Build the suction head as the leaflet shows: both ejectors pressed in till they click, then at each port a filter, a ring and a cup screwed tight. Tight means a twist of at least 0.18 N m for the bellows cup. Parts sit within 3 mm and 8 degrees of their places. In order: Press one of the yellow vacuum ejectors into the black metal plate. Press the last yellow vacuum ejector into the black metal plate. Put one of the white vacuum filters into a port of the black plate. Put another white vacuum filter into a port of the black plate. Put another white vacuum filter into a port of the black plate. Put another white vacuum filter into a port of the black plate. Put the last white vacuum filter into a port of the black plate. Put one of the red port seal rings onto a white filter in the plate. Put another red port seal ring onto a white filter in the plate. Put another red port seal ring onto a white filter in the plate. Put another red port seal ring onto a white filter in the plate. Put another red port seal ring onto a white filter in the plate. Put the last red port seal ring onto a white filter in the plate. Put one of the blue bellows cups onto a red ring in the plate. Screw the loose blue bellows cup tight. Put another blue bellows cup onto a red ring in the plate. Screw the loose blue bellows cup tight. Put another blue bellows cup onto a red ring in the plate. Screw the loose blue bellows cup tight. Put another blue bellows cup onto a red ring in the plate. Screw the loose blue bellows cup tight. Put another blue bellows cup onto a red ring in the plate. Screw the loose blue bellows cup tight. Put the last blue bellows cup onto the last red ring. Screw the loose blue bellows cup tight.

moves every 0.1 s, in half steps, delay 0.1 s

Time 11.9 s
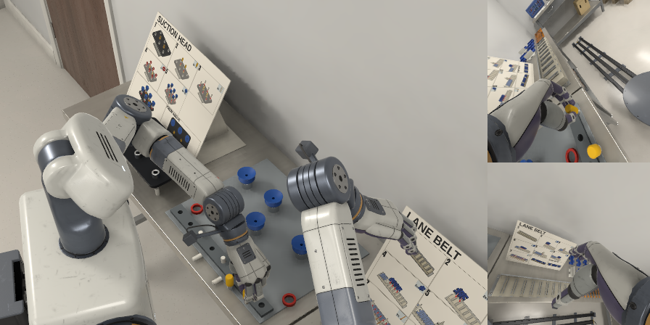C545 R543733432500600500596500529096t515488623i521606624m504606625r487607622l472604602e528728355 L487842489500600500442500582011t516465623i523439625m506438625r490460563l479461557e416774564

L447474595500462500500r500500497l500500498
L447480599500462500500
L447486597498462500500t501482494i499509497r500500497l500500498
L447490597500462502500
L447492599500462502500r500499498l500499498e445410479
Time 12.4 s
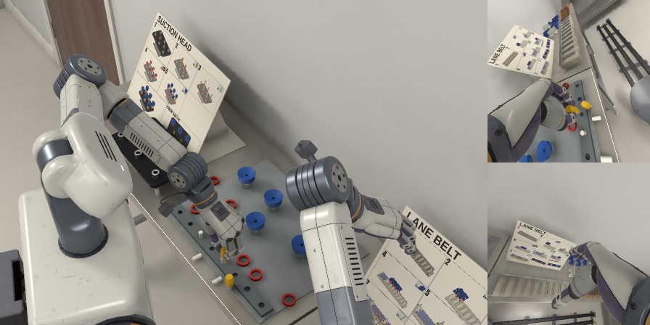C545 R543733433500600500596500529096t515488623i521606624m504606625r487607622l472604602e528728355 L472834516500600500416501555011t515466624i524440625m506439625r491460559l479461554e391741565

L447492599500462500500
L447490599500462500500
L443490599500462500500r499499499l500499499
L445490597500464500500
L447490599502462500500
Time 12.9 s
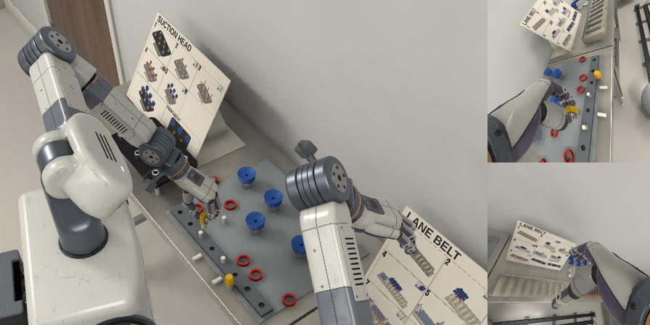C545 R543733433500600500596500529096t515488623i521606624m504606625r487607622l472604602e528728355 L458832541500600499403501524011t515466624i524441625m506439625r490459557l478459552e383720559

L447490601500462502500t502482494r500499499l500499499e527430485
L447490599500462500500e533440488
L445490599500464502500e532452490
L447490601502462500500e513470489
L445488599500462500500e514480493
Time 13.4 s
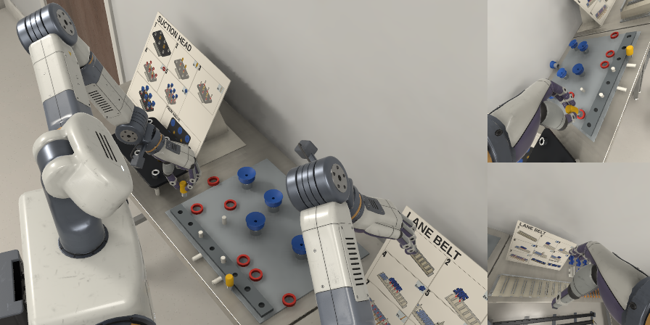C545 R543733433500600500596500529096t515488623i521606624m504606625r487607622l472604602e528728355 L446830564500600499400500494011t516466624i524440625m506439625r490458556l478458551e389708556

L443490599500462500500
L447490597500462502500
L447490599502462502500
L445490601502462500500
L445492599502462500500
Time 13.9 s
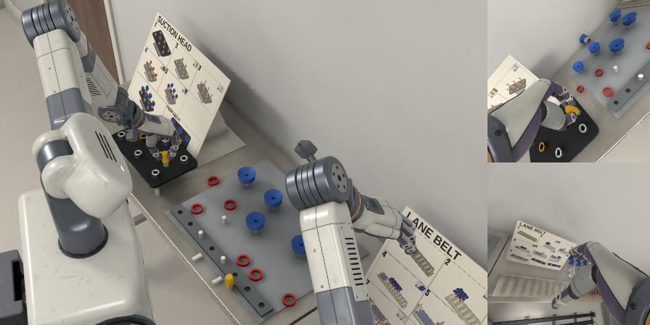C545 R543733433500600500596500529096t515488623i521606624m504606625r487607622l472604602e528728355 L432827589500600499408500461011t516466624i524440625m506439625r490458556l478458551e392704555

L445496597500462500500
L447498597500462500500
L447508599500462502500
L451518593502464502500
L463532568502472500500
